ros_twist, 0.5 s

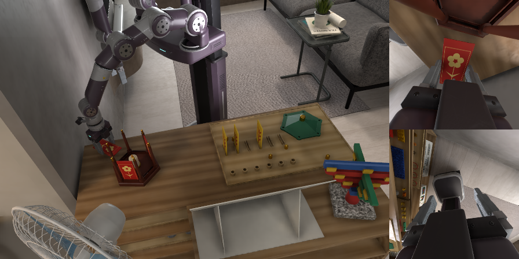R 329 -117 170, 0 -1 -100, 0 -100 1, 94. L 576 151 57, 0 1 -100, 95 32 0, 60. Base. Camera 769 1152 996, -40 -60 -70, -77 63 -10

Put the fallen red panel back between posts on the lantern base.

right_twist: {linear: {x: 0.000, y: 0.000, z: 0.000}, angular: {x: 0.00, y: 0.00, z: 0.00}}
right_gripper: {position: 0.094}
left_twist: {linear: {x: 0.001, y: 0.000, z: 0.127}, angular: {x: 0.00, y: 0.00, z: 0.00}}
left_gripper: {position: 0.050}
cmd_vel: {linear: {x: 0.000, y: 0.000}, angular: {z: 0.000}}
